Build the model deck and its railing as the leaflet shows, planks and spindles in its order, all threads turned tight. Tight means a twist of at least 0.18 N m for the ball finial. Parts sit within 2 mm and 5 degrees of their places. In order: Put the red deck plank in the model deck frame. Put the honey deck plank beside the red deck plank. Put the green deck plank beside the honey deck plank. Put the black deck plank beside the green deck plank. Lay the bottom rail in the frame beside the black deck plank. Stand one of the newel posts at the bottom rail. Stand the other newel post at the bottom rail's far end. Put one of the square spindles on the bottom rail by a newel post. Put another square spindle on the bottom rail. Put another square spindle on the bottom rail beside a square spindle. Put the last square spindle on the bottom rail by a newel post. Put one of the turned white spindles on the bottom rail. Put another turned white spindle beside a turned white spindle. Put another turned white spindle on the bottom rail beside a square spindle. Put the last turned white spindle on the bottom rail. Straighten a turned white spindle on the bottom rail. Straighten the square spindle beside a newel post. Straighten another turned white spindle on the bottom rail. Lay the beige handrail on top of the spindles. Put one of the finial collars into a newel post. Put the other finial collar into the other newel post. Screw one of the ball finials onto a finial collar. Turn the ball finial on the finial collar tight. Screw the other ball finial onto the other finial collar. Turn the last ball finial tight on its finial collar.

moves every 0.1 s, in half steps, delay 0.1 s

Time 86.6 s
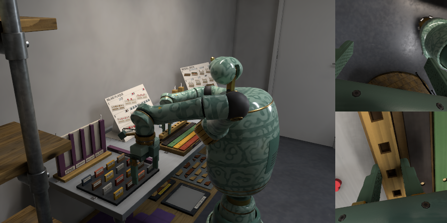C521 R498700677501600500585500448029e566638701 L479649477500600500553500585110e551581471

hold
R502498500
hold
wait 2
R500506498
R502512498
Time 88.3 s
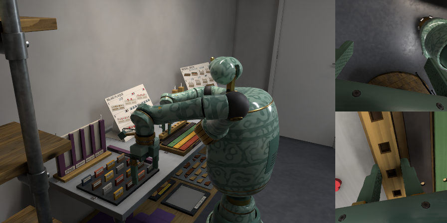C521 R498698677500600501585500448029e566638701 L479649477500600500553500585110e551581471

R500462500500500500500
R500478500
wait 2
R500498500
R500502500
R500520500
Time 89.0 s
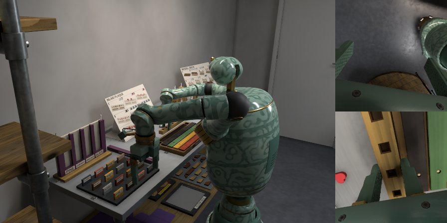C521 R498692677500600500585500448029e566634701 L479649477500600500553500585110e551581471

R502538500
R502544500
R500538500
R500522498
R502506498
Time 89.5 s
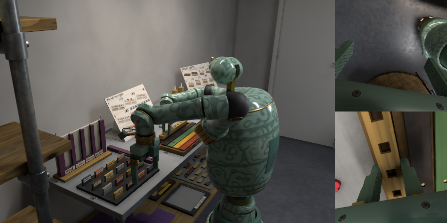C521 R498701677500600500585500448029e566639701 L479649477500600500553500585110e551581471

hold
hold
R500504500
R500512500
R500514500
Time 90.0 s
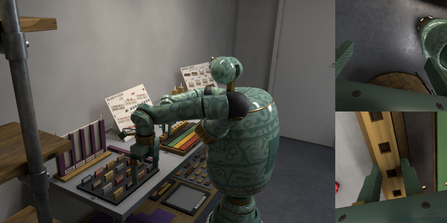C521 R498703677500600500585500448029e566640701 L479649477500600500553500585110e551581471

R500512500
hold
R502502500
hold
hold
R500500500500500500510
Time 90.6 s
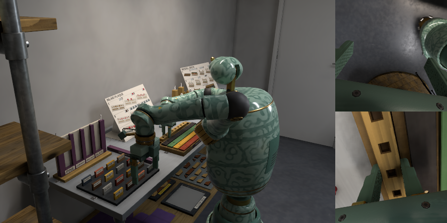C521 R498705677500600501585500448029e566642700 L479649477500600500553500585110e551581471

R500500500500500500508
hold
hold
hold
hold
R502476500
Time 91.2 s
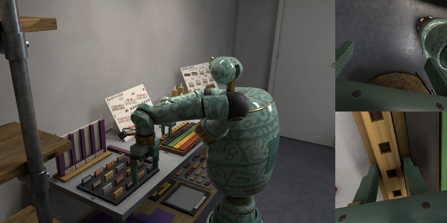C521 R498705677500600500585500448037e566642700 L479649477500600500553500585110e551581471

R502450502500502500500
R505426510500510500500
R512410523500518500517
R524414546500522500500
R534428567500524500500
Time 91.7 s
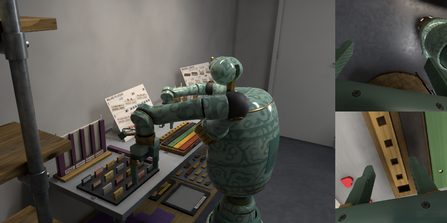C521 R500688681499600501580501440055e568634703 L479649477500600500553500585110e551581471

R541442582500524500500
R544454588500522498500
R546464590500520498500
R548464593500520498500
R548464591500520500500
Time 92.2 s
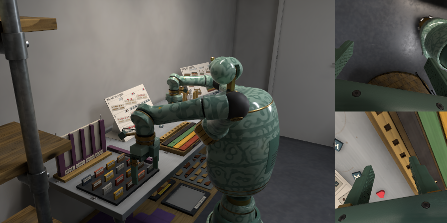C521 R511674704500600500566500424054e582625709 L479649477500600500553500585110e551581471

R546462588500522500500
R544458588500522498500
R541454582502520498500
R533462563502514498500
R523474540502510500500
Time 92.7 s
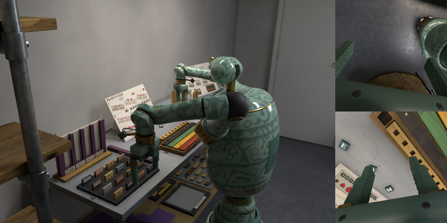C521 R522663728500600500550500413054e591620710 L479649477500600500553500585110e551581471

R510486521
hold
hold
hold
hold
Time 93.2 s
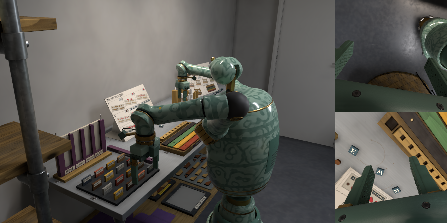C521 R524661732500600500547500412054e592618710 L479649477500600500553500585110e551581471

hold
B499498501
B499493503
B498488506
B497484509
B496479512
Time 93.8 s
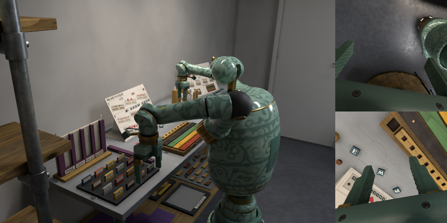C521 R525661734500600501548500412054e593618713 L483649479500600500552500585110e554581472

R502498500 B496474514
B495470516
B494466518
B494462521
B494459523
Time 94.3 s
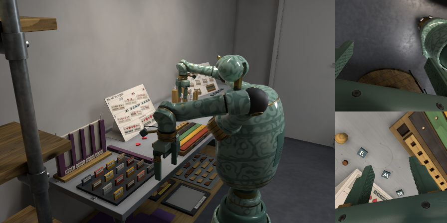C521 R526661742500600501553500416054e595618724 L500649484500600500547500588110e570581482

B493456524
B492453526
B492450528
B492447528
B492446529
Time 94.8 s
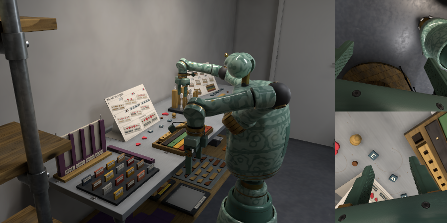C521 R526661754500600501562501421054e596618743 L525649496500600500538500593110e595581499

B491445530
B491444531
B492444531
B491444530
B491444530
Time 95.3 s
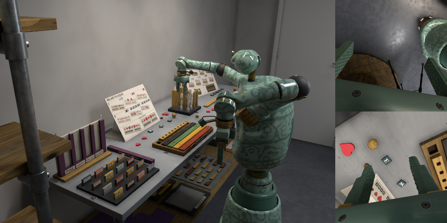C521 R524661770500600501570500429054e596618766 L554649512500600500527500596110e622581524

B492445530
B492447529
B492449528
B492452527
B492453526
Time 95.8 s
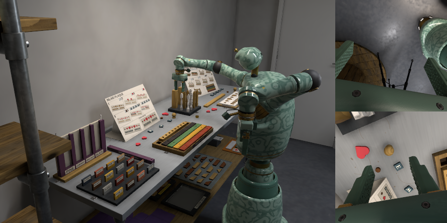C521 R522661784500600500578500437054e593618789 L579649532500600500516500599110e646581551

B493456524
B494460522
B494463520
B494467518
B495471516
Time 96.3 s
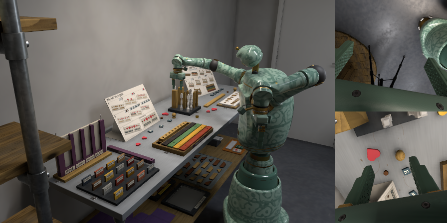C521 R518661795500600500583500444054e589618806 L598649548500600500508500600110e663581574

B496475513
B497480510
B497485508
B498490506
B499495503
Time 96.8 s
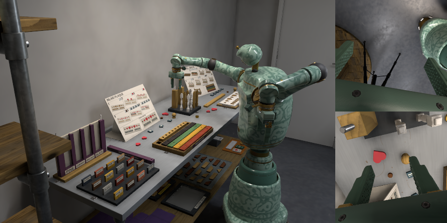C521 R517661800500600500585500448054e586618815 L606649557500600500503500600110e672581587

hold
hold
hold
hold
R501492516
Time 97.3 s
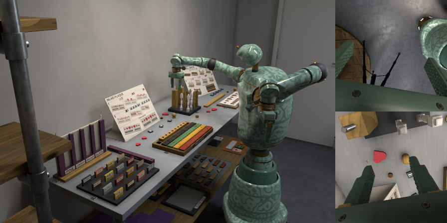C521 R516661800500600500585500448054e586618816 L607649558500600500503500600110e672581589

R499484534
R499470554
R498462568
R500472572
R498488564500502500500
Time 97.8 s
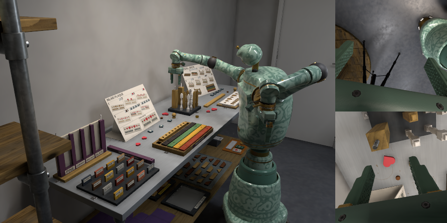C521 R516654813500600500585500448054e587614816 L607649558500600500503500600110e672581589

R498510540
R501524514
R502520502
hold
hold
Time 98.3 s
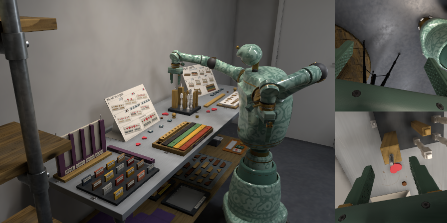C521 R515657820500600500585500447054e586615816 L607649558500600500503500600110e672581589

R500498500
R500502500
R498520498
R498544496
R498566496
R500576498
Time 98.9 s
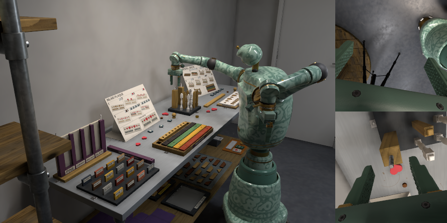C521 R515662820500600500585500447054e586618817 L607649558500600500503500600110e672581589

R502566500500498500500
R502546500
R500522500
hold
hold
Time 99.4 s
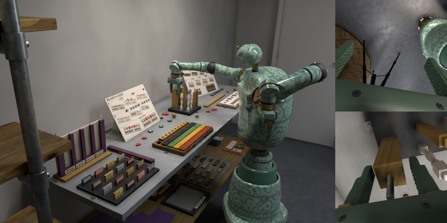C521 R515677820500600500585500448054e587625818 L607649558500600500503500600110e672581589

R502498500500500500474
hold
hold
hold
R500496500
R500480500
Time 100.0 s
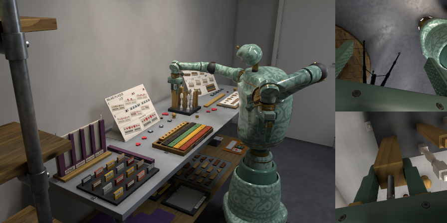C521 R515677820500600500585500448036e587625818 L607649558500600500503500600110e672581589

R500460500500500500490
R500452498
R500456498
R500472500
hold
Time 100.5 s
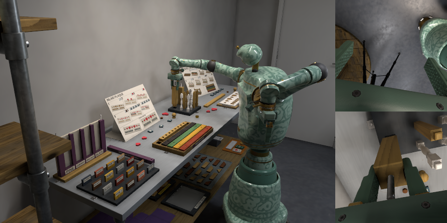C521 R515668820500600500585500448036e587621817 L607649558500600500503500600110e672581589

R502498500
hold
hold
hold
R500478500500496500500
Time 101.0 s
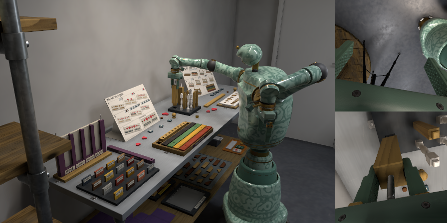C521 R515667820500600500585500448036e587620817 L607649558500600500503500600110e672581589

R500454498500488500500
R503428490500478500500
R506410482500470500500
R507404468500466500500
R508408457500462500500
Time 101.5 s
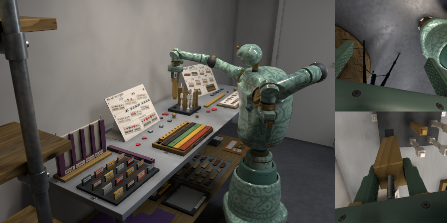C521 R516650817500600500594500465036e586613815 L607649558500600500503500600110e672581589

R511420441500460500500
R515430427500460500500
R518442415500462500500
R518456409500464500500
R519470403500464500500
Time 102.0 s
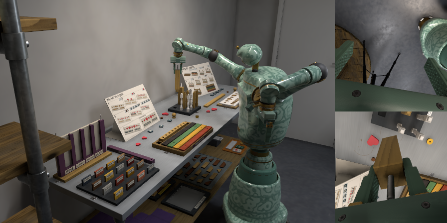C521 R520631798499600501600501501036e587601811 L607649558500600500503500600110e672581589

R521482399500466500500
R521490397500468500500
R521496397498470498500
R519504399498470498500
R519512399498468500500
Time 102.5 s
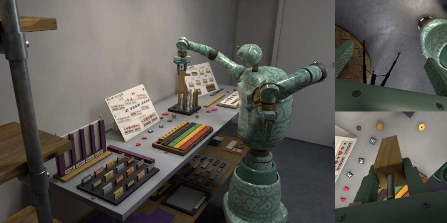C521 R526628771500600501595500532036e585597807 L607649558500600500503500600110e672581589

R521522399498466500500
R521532403500464500500
R518546409500464500500
R517558417498462500500
R514574433498460500500
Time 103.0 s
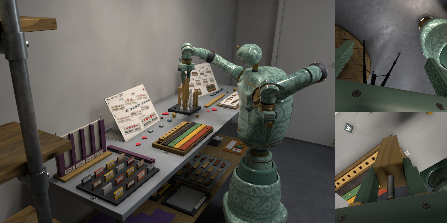C521 R532637746499600502579500561036e577600799 L607649558500600500503500600110e672581589

R511584447498462500500
R509592463498464498500
R506592476498468500500
R503574490498480500500
R502548498500490500500
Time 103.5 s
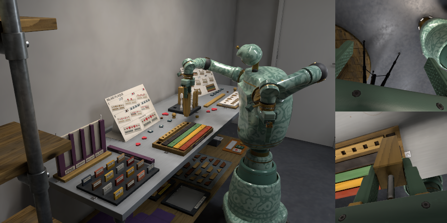C521 R534660735499600501555500584036e571612796 L607649558500600500503500600110e672581589

R502524500
hold
hold
hold
R502516500
R504532500
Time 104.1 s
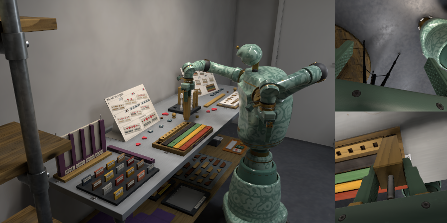C521 R534664735499600501553500585036e570616797 L607649558500600500503500600110e672581589

R504532500
R502526500498500500500
R500520500
R500518500
R500520500
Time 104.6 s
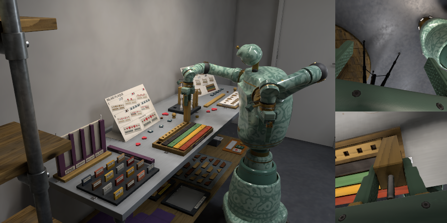C521 R534672735499600500553500585036e570621798 L607649558500600500503500600110e672581589

R502520500
R502512500
hold
hold
hold
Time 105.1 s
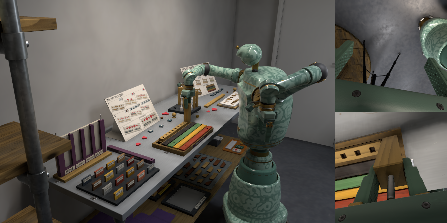C521 R534676735499600500553500585036e570623798 L607649558500600500503500600110e672581589

R500500500500500500515
hold
hold
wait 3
R500476500
R500450500
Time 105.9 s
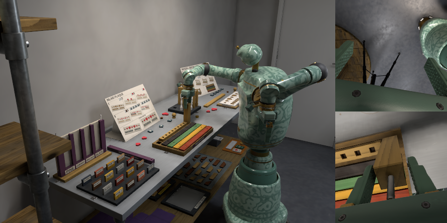C521 R534676735499600500553500585051e570623798 L607649558500600500503500600110e672581589

R502426500
R502412504500502500500
R499418532500518500500
R498434564500536498503
R498458592500546498500
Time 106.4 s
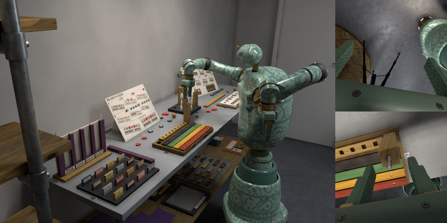C521 R534657737499600500557501582051e572612799 L607649558500600500503500600110e672581589

R497478606500548500500
R496490610500546500500
R496494610502544500500
R498494610502544500500
R498496610502542500500
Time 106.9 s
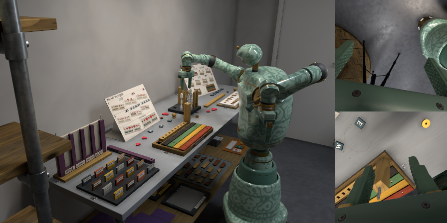C521 R533651765499600500586501551054e585611813 L607649558500600500503500600110e672581589

R496498612500542498500
R496500612502542500500
R496502610502542500500
R496502610502542500500
R496502610502542500500
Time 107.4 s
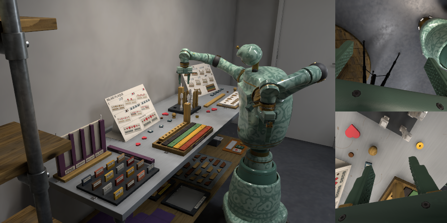C521 R531650795500600499599500512054e596613822 L607649558500600500503500600110e672581589

R498502610502542500500
R498504610502544500500
R496508612502544500500
R496512610502544500500
R495516602504544500500
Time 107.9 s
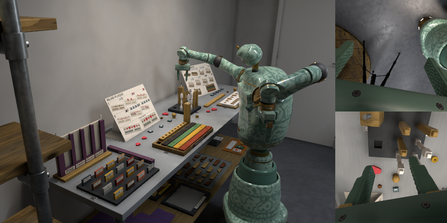C521 R529651825500600499596500471054e599614825 L607649558499600500503500600110e672581589

R498524568504534500500
R499528534502520500500
R499520514
R498506504502502500500
R500500500
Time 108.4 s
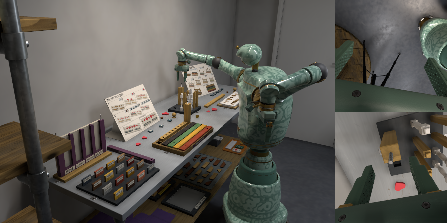C521 R528657841500600500585500447054e597617824 L607649558500600500503500600110e672581589

hold
R500504500
R500522500
R500544498
R500566498
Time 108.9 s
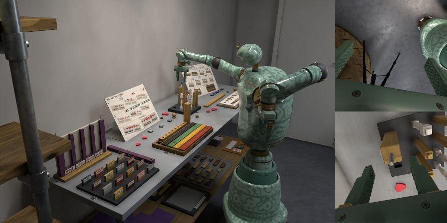C521 R528659841500600500585500447054e597618824 L607649558500600500503500600110e672581589

R500576500
R500566498
R502544500
R502522500
hold
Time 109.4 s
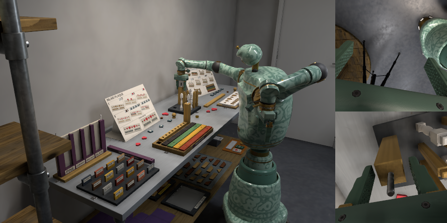C521 R528676841500600500585500447054e599625826 L607649558500600500503500600110e672581589

hold
R500498500500500500475
hold
hold
hold
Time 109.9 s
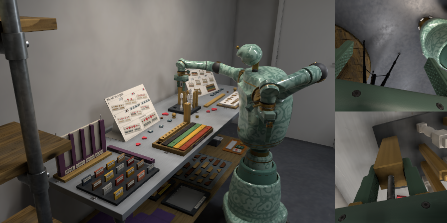C521 R528677841500600500585500447036e599626826 L607649558500600500503500600110e672581589

R500496498
R500480498
R500460500500500500490
R500452500
R500456500
R500472500
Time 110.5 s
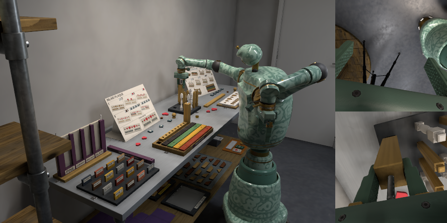C521 R528670841500600500585500447036e598623826 L607649558500600500503500600110e672581589

hold
hold
R502500500
R502494500
R502476498500494500500
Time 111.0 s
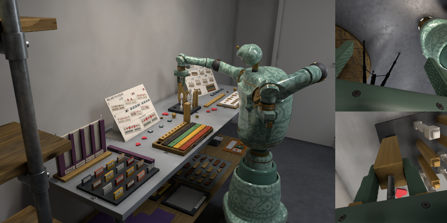C521 R528667841500600500585500447036e598622825 L607649558500600500503500600110e672581589

R500450496500488500500
R499422488500482500500
R500402480500476500500
R501396466500472500500
R500398452500470500500
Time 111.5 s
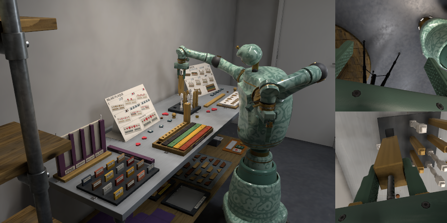C521 R528649838500600500592500462036e597614823 L607649558500600500503500600110e672581589

R500408438500468500500
R499416426500466500500
R500428416500468500500
R500438408500468500500
R501450400500468498500
